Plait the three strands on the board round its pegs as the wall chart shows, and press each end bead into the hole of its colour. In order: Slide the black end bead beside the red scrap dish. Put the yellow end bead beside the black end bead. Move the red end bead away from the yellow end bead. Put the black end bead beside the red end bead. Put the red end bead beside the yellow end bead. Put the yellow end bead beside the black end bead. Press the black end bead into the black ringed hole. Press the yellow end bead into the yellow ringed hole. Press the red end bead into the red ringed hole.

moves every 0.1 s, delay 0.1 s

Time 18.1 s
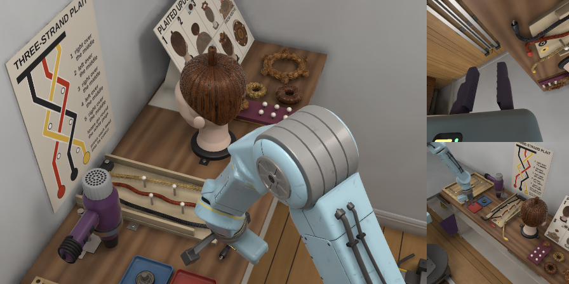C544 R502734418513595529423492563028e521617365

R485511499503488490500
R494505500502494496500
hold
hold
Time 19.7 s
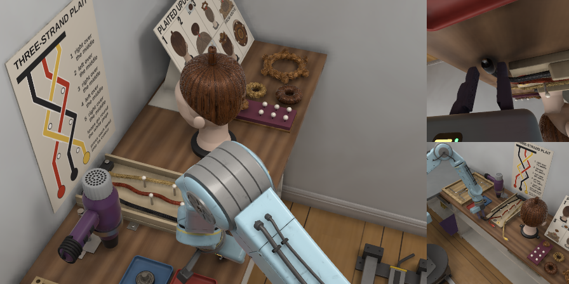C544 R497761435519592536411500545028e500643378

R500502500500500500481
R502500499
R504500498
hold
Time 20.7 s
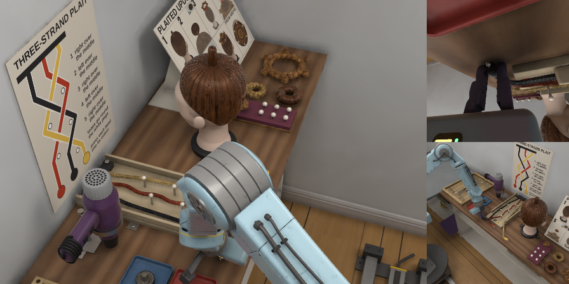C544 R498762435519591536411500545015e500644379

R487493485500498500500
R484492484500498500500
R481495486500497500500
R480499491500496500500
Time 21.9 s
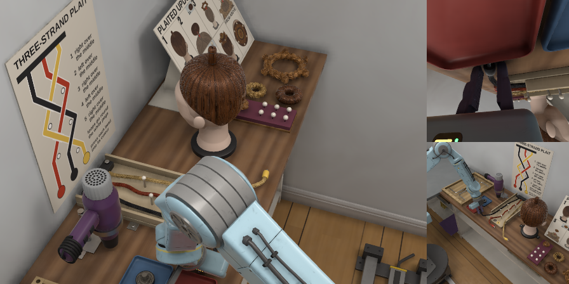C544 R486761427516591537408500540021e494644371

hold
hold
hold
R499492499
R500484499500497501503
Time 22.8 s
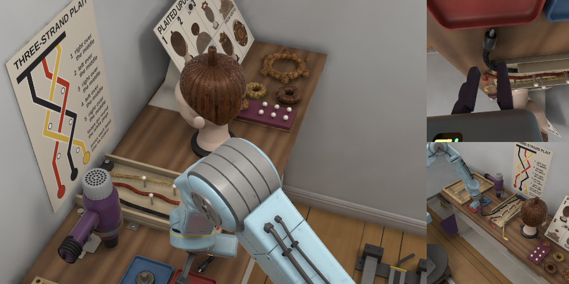C544 R489752431503592539401498513027e501636372

R514491522498465499500
R514493521499469497500
R513495519500472495500e544499528
R512495519502471493500e541501524
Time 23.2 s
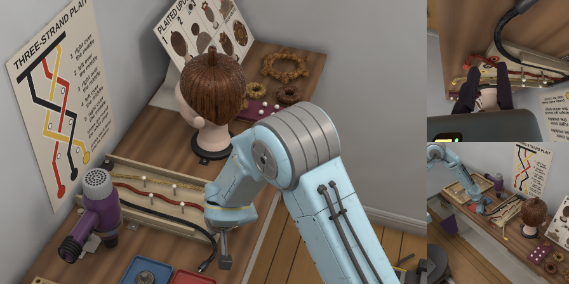C544 R495748440488593536407501464027e522632385

R517495523504467490500e539503522
R518496525506466488500e535505519
R516498524507465487500e533508519
R519498527507464486500e535510518
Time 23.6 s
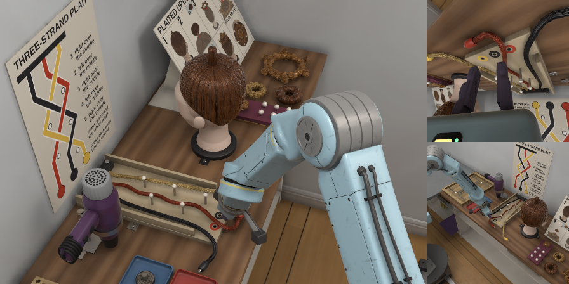C544 R502746450486593535437519425027e538633394

R519500526506466487500e533513518
R516502524505469487500e530515517
R517502524504471486500e526516515
R517503524502473486500
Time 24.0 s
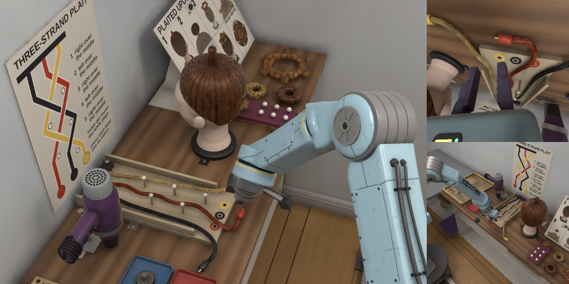C544 R511746461488593536486534407027e553639402

R516504523501474486500
R515505522500474486500
R515505523500474484500
R516506524499473482500
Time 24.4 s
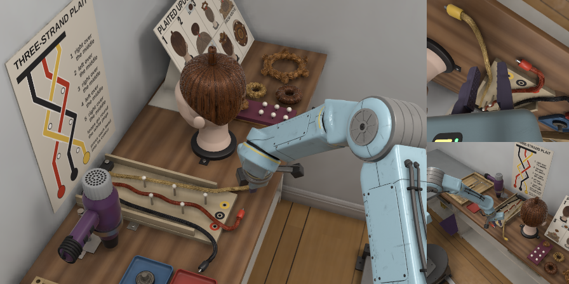C544 R518748471495594532531532411027e561647408

R516506524499472480500
R517507526500470477500
R518507528501468475500
R514506523502473479500
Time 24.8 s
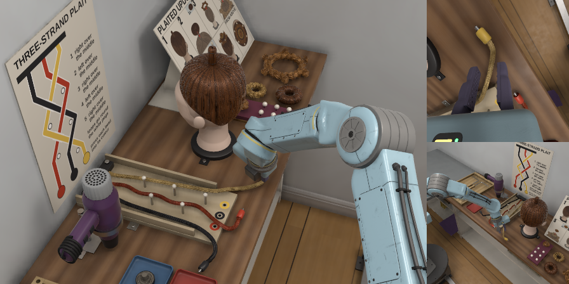C544 R526751482512594532574514434027e559655412

R510504516503481486500
R504501507503490493500
R501501502501496498500
Re503502501
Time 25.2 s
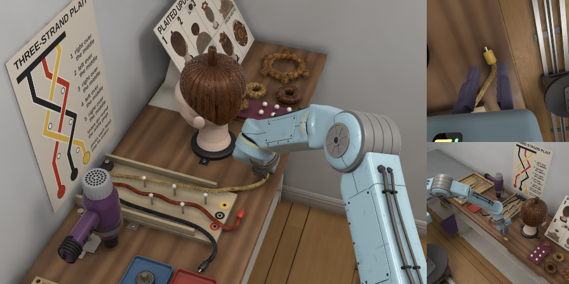C544 R529752488520590539589500454027e555659413

hold
hold
R501504502
R502509504500501500500
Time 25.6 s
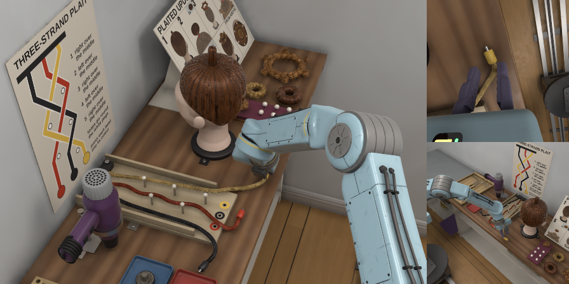C544 R529753488520590539589500454027e556659414

R503513505
R502515505
R502514504
R501511503
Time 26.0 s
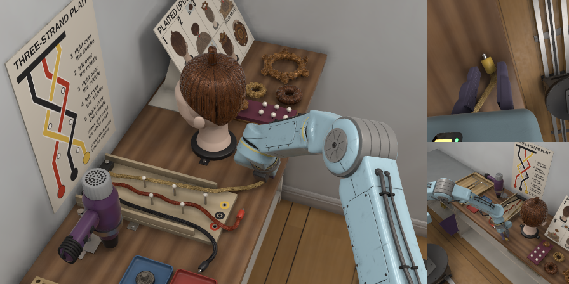C544 R530759490520590538589500454027e555664415

hold
R499502500500500500482
R498500501
R497500502
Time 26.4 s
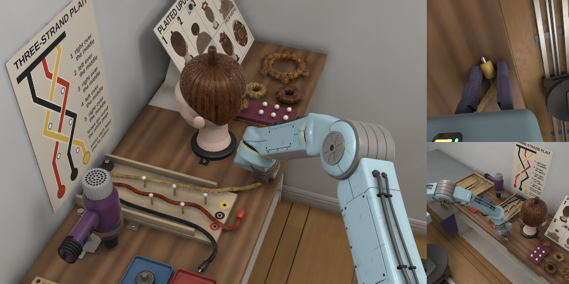C544 R530761491520590539589500454018e555666416

hold
hold
hold
R498494497
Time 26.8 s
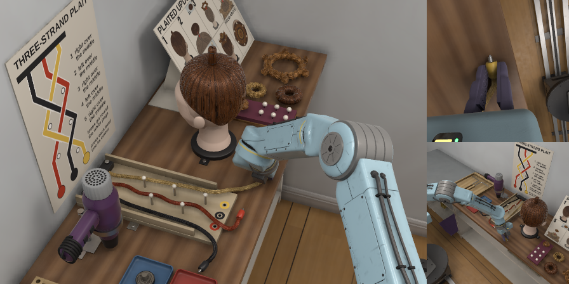C544 R530761491520590539589500454014e554667416

R497486493
R493479489500503503500
R489475486499507507500
R482469482498511513500e512475491
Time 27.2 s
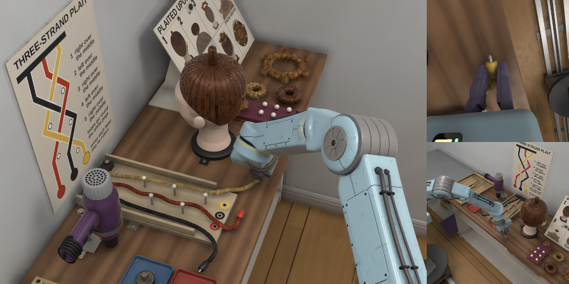C544 R527754488518591538587503451014e554661414

R477463478498515517500e516472488
R475461477499516519500
R473460476501515520500
R473460477502515520500
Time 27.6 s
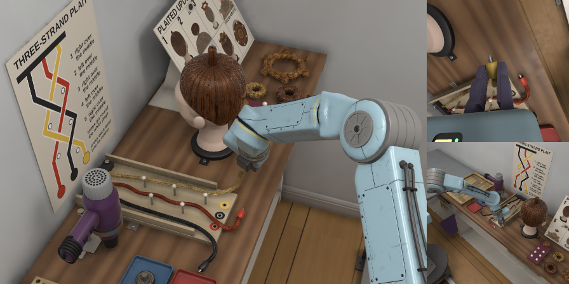C544 R517738478502594535571523434014e559649409

R473460479503514519500
R471458484502514516500
R470457490500513513500
R469458498498512510500e493489492
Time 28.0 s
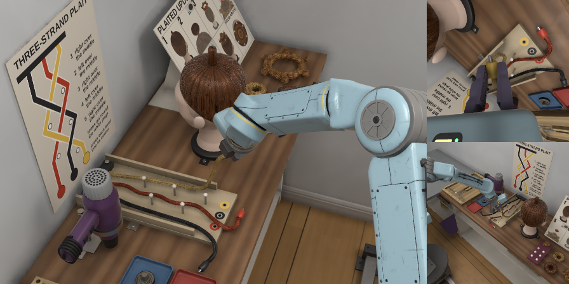C544 R505719470486590540547542422014e561635400

R468457504497512508500e489496496
R468458506496512507500
R468459507497512508500
R468457507497512508500
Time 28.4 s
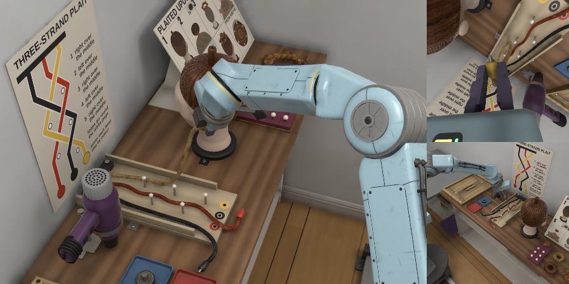C544 R490701472481590539526543413014e556632397

R469458507497512507500
R467458507498512508500
R467460505499512508500
R467465495497515509500
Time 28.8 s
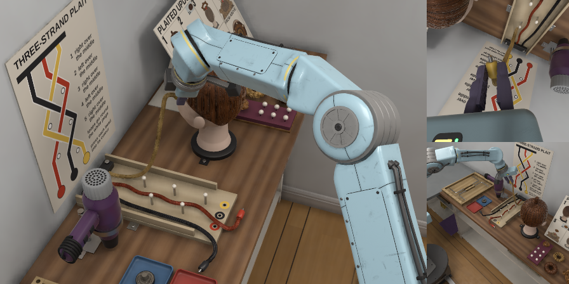C544 R476682475478589540503541409014e545633396

R467473481495518511500
R471485467493520512500e491488486
R477501457492520511500e501482483
R486514455491520511500
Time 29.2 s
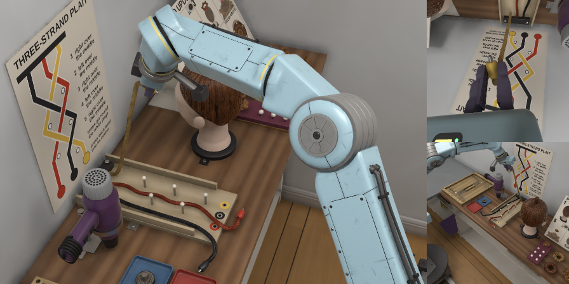C544 R463673465474588539471531409014e536631392

R494522457491520510500
R505531464492519508500
R513539470493517506500
R519542475494515505500
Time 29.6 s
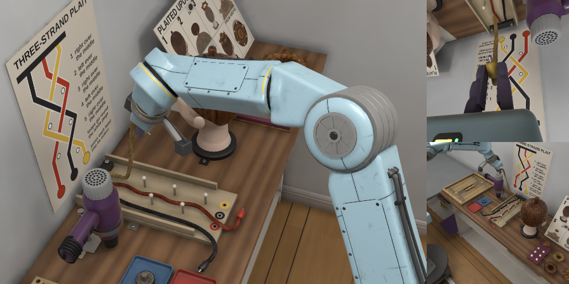C544 R461684447472589536443515419014e539622383

R521543478494515505500
R525542484495515505500
R529543490496514504500
R532540497496514502500e503501504
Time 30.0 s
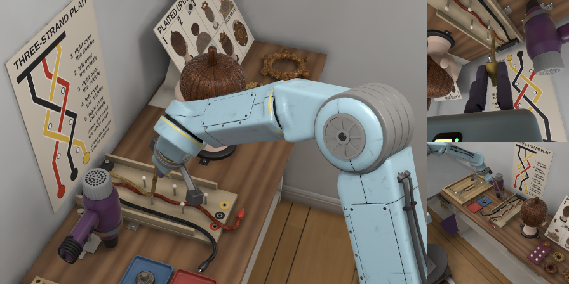C544 R471703439473590536425504434014e542618379

R535538504495514501500e504505509
R537535511493514499500e505509513
R537534513491514497500e507514519
R530534508485513494500
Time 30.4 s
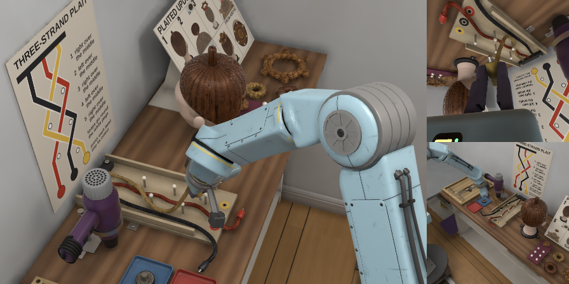C544 R487720441480593532413498451014e544620383

R525535501479512491500
R518535494474512490500
R513534489473513490500
R510532485474515492500
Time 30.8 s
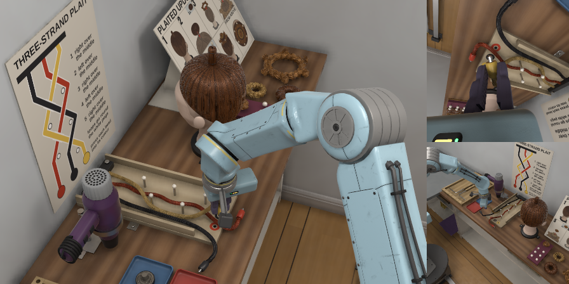C544 R496735440495600502405496470014e546632395

R507529482476516494500
R505526480480516495500
R503525479483516496500e503526516
R502524478486515498500
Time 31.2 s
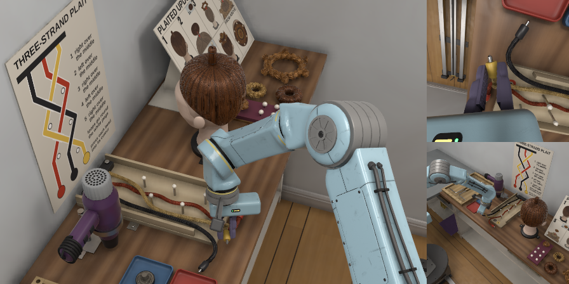C544 R499747432500595469400498495014e545646405

R501521479491512499500
R499519480495510500500
R499517485497508500500
R500515491
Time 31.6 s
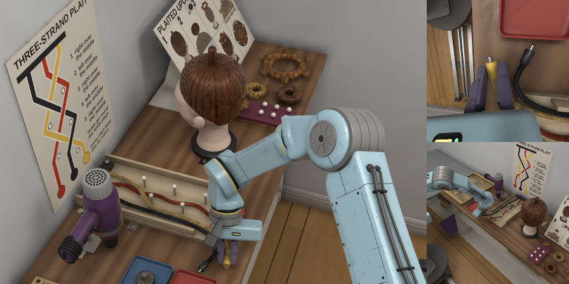C544 R499757423494590457401500513014e547653410

R500511496500501500500
R500506499
R500502500500501500510
R499500500500500500507
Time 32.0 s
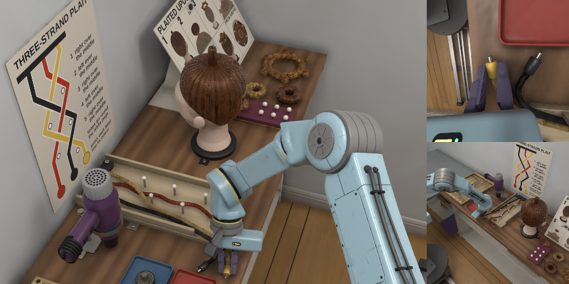C544 R499761422493590457401500516014e546655411

R498500500500500500500
hold
hold
hold
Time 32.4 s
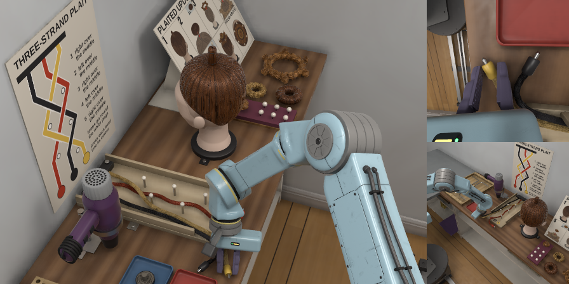C544 R498761422493590457401500516021e546656411

hold
hold
R500494502
R501487505501500500500
R502482512508501501500
